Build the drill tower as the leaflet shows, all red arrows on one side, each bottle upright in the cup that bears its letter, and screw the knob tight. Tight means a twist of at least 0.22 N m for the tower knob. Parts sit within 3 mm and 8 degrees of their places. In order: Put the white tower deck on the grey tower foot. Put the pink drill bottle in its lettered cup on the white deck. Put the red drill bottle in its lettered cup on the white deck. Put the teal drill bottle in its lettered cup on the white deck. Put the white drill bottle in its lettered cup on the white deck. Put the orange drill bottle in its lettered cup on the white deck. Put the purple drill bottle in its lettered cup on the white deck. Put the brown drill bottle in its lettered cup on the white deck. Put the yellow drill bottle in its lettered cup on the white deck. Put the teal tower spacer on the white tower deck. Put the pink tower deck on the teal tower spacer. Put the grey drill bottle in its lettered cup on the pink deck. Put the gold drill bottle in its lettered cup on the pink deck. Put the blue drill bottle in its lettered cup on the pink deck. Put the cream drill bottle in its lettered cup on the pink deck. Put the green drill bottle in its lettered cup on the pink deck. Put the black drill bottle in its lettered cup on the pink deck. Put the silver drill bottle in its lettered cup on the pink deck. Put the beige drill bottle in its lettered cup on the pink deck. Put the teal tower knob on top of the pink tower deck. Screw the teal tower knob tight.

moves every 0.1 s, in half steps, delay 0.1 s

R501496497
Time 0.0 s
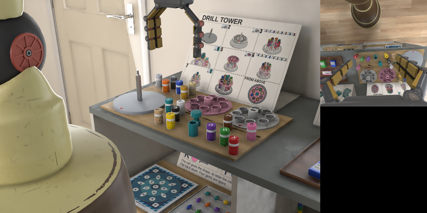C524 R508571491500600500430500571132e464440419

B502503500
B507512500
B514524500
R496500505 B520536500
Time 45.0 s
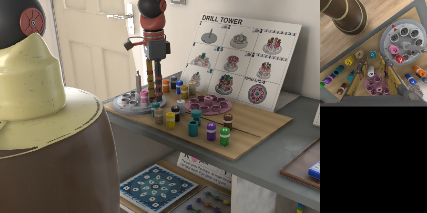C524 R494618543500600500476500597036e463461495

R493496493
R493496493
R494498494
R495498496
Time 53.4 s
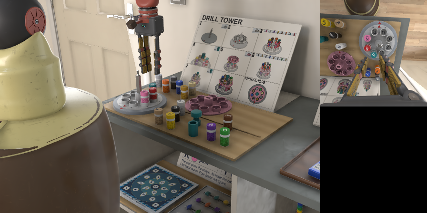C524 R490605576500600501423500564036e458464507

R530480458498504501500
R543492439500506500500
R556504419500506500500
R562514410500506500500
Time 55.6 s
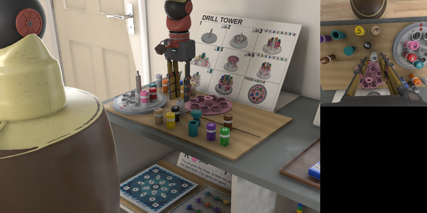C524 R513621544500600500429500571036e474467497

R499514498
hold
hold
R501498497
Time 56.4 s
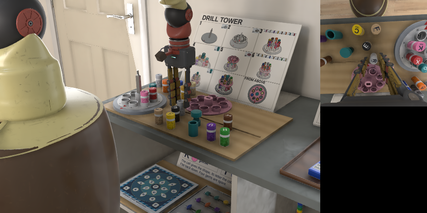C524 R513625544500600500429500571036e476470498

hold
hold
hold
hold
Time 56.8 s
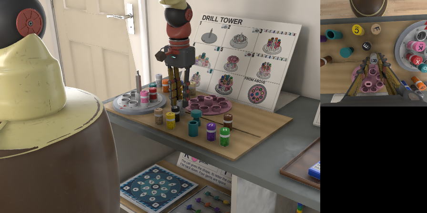C524 R513625544500600500429500571025e476470498

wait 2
R496490498
R488482501
R471462507502502499500
R452442515500504500500
R432422524500506500500
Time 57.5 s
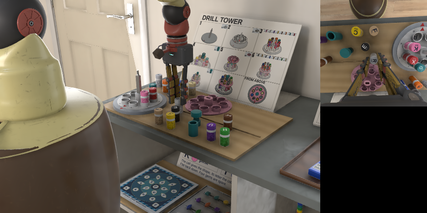C524 R509620546501600500430500571025e470464497

R415416528500508500500
R403422535501508502500
R398436535499508503500
R404458533499508503500
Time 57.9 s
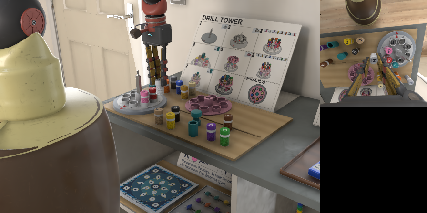C524 R494606551502600501433501574025e459456494

R416478530499508503500
R437496521499506503500
R457506515
R477516506501502502500
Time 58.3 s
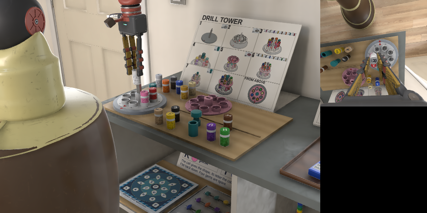C524 R476601558501600500437501578025e450453494

R488520501
R496518498
R501508497501500502490
R501500497
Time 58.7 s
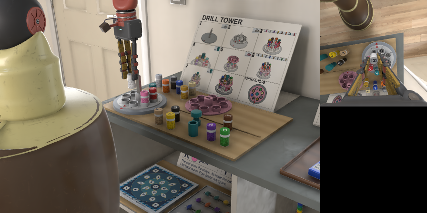C524 R473606559500600500438500578025e450455497

hold
hold
hold
hold
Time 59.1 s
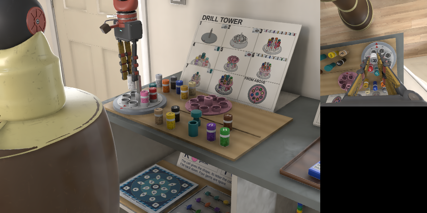C524 R473606559500600500438500578025e450455497

hold
R501506497
R499516498
R499534498
R500544500
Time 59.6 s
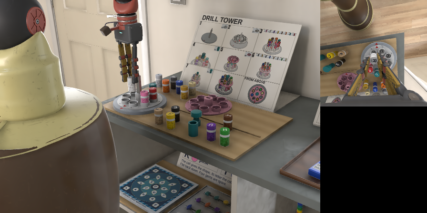C524 R473609559500600500438500578025e450457498

R501548497
R501540497502500499500
R499532496
R499522496
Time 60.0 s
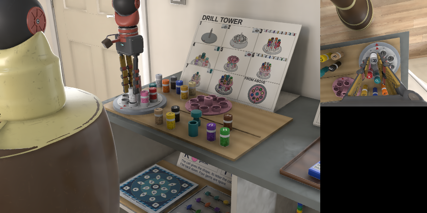C524 R473619560500600500438500578025e452462504

R499514498
R501506497
R501500497
hold
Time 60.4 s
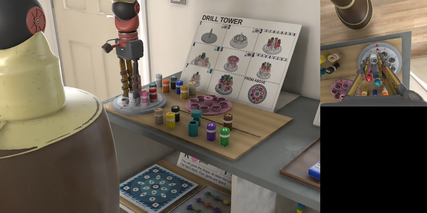C524 R473621559500600500438500578025e453465505

hold
R501500497500500500514
R501500497500500500511
hold
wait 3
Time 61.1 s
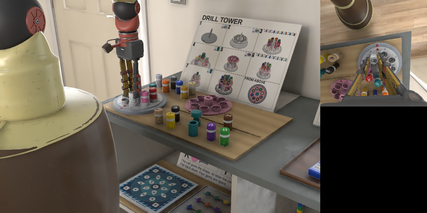C524 R473622559500600500438500578027e453465506

hold
hold
hold
hold
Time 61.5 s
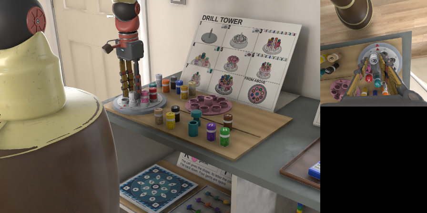C524 R473622559500600500438500578036e453465506

R499490498
R499480498
R501456497
R501436497
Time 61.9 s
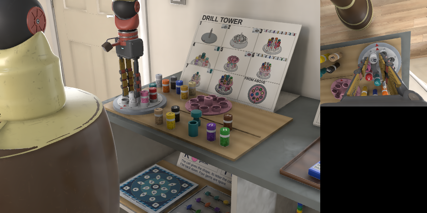C524 R473620559500600500438500578036e453464505

R502418499
R503412501
R508422509
R516440520
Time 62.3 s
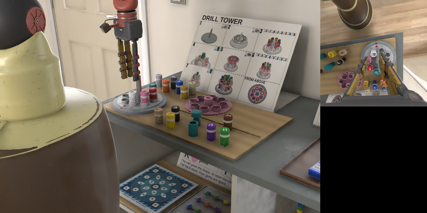C524 R473603560500600501438499578036e450455497

R532466541498502501500
R548484560500504500500
R560498578500506500500
R567502588
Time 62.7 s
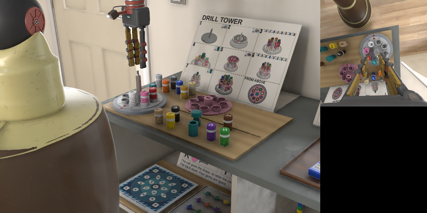C524 R481597570500600500439500580036e452455498

R571516590500504500500
R567532585502506499500
R559556573
R549572561503504498500
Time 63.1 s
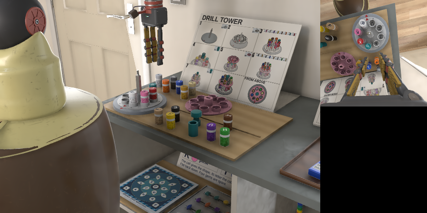C524 R495602589499600499442500582036e460467511

R532572541
R518558524
R508534509
R502514499502500499500
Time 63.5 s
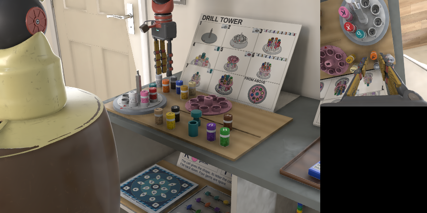C524 R502617597499600499443500582036e467483522

R501500497
hold
R499498498
hold
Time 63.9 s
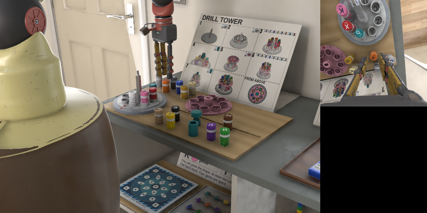C524 R502618597500600500444500583036e467483522

hold
hold
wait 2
R499504496
R499514496
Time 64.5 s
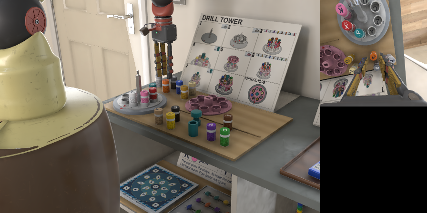C524 R501618597500600500443500583036e467483522

R499526496
R498530497
R498524497
R499512498
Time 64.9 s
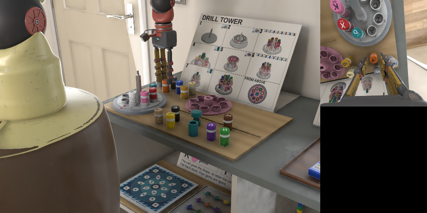C524 R501624597500600500444500583036e467486524

R501502497
R499500496
R499498496500500500481
hold
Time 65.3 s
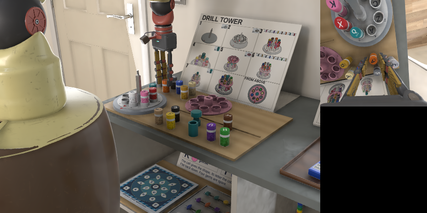C524 R501625597500600500444500583036e467488524

hold
hold
hold
hold
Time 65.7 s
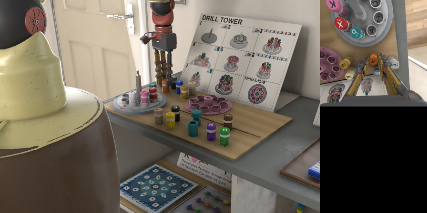C524 R501625597500600500443500582026e467488524

hold
hold
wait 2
R498490494502502499500
R494484492502508499500
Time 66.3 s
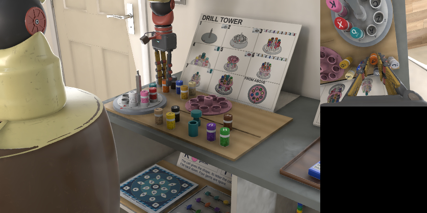C524 R501625597500600500444500583025e467488524

R487470487500518500500
R479456483500528500500
R469442475500542500500
R460434469500552500500
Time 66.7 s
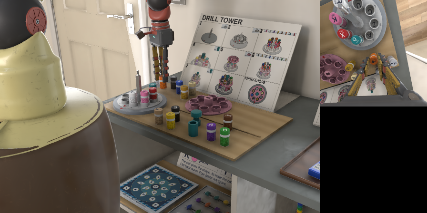C524 R498619595500600501457500590025e465483522

R454436464498558501500
R453444462498562501500
R455460465498560501500
R460474469498554501500
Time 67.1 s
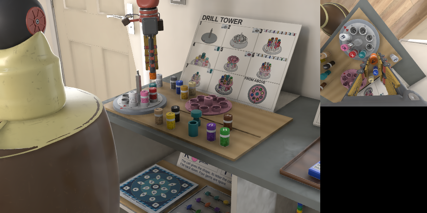C524 R487607587501600501503499600025e457468513

R469488475498542501500
R478496481500530500500
R487500487501516502500
R494500492501508502500
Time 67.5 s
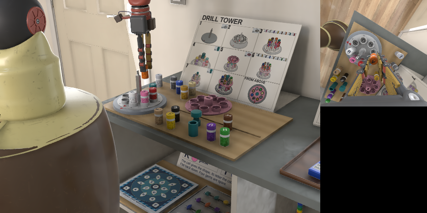C524 R482606583500600500525500597025e455466511

hold
hold
hold
R499504498
R499516498
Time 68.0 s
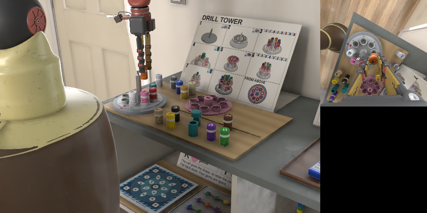C524 R482606583500600500527500596025e455466511

R501532497
R502542499
R501546497
R501540497
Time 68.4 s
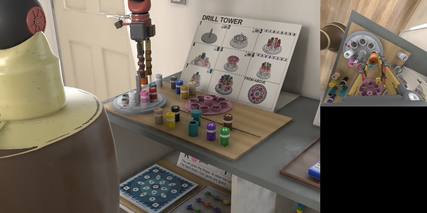C524 R482613583500600500527500596025e456470514

R499530496
R499520496
R499512496
R499508498
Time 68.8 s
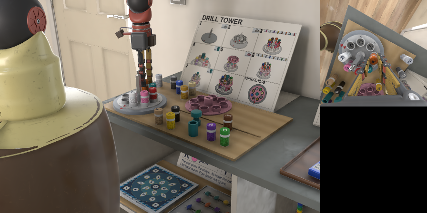C524 R482620583500600500527500596025e457474516

hold
hold
R499498496500500500514
R501498497500500500511
hold
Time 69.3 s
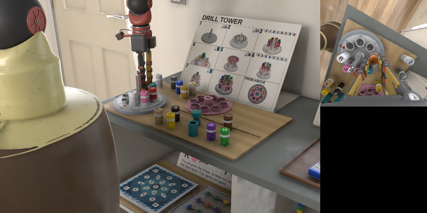C524 R482622583500600500527500596025e457475517

hold
hold
hold
hold
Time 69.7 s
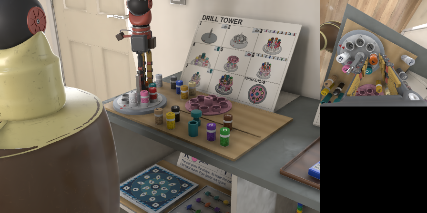C524 R482622583500600500527500596036e457475517

hold
R498490497
R498478497
R501456497
R501434497
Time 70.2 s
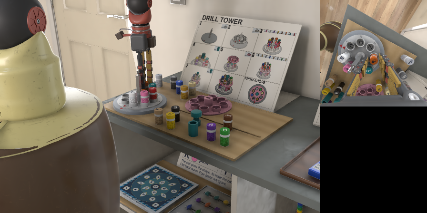C524 R482620583500600500527500596036e457474516

R501416497
R501412494
R508422487
R515440473
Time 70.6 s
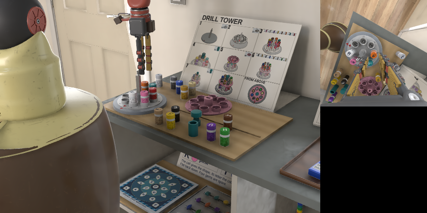C524 R482605583500600501527499596036e455465510

R530464451498498501500
R541482431
R550494410500498500500
R555496400500498500500
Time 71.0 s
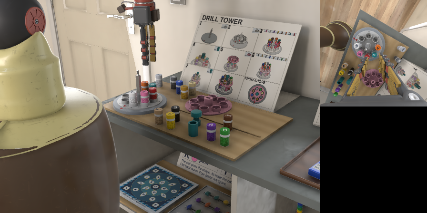C524 R488597574500600500526500597036e456458502

R558494393499496498500
R561496394
R561496394
R564498394498498501500
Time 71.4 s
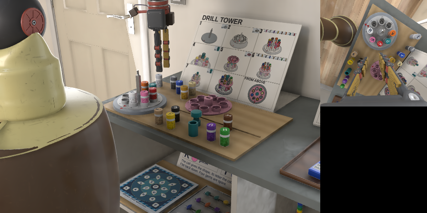C524 R501597551500600501524499597036e461452488

R562498392498496501500
R562498392499496498500
R561498394499496498500
R561500394
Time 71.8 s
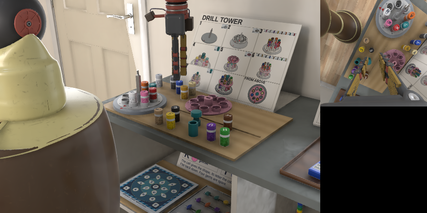C524 R513597532499600501522499598036e465450480

R561514394497498499500
R560532399
R550558410497496499500
R543574428
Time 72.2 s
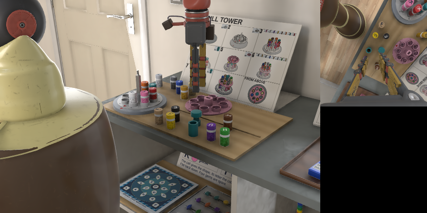C524 R525601511499600501521499598036e472451471

R528574449
R518560469
R507536486
R499516496
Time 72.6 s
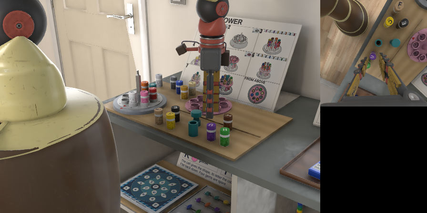C524 R532615499499600500519500598036e483458471

R497502499
hold
hold
hold
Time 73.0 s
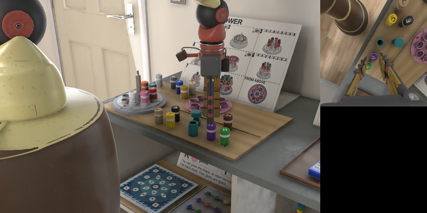C524 R532618499500600500519500598036e484460471

hold
hold
R498498501
hold
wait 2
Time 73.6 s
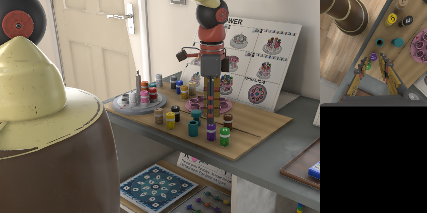C524 R532618499500600500519500598036e484460471

R499504498
R499514498
R499526498
R500530500
R497526499
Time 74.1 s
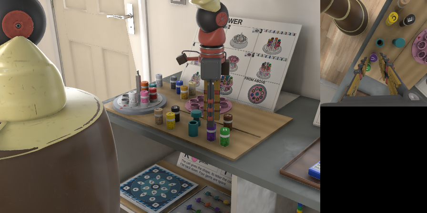C524 R532621499499600500519500598036e486462472

R497516499
hold
R499498498
R498496497502500499481
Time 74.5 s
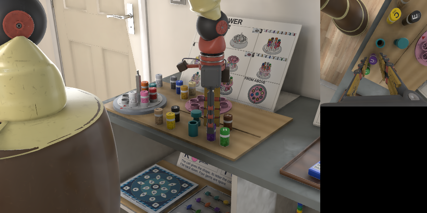C524 R532625499500600500519500598036e488465474

hold
hold
hold
hold
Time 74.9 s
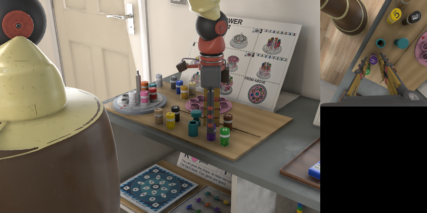C524 R532625499500600500519500598030e488465473

hold
hold
hold
R497492499
R498480501
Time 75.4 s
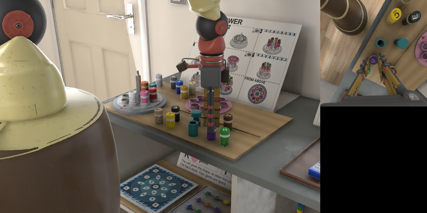C524 R532625499500600500519500598025e488465473

R495458503
R490438507
R476420518
R463412535
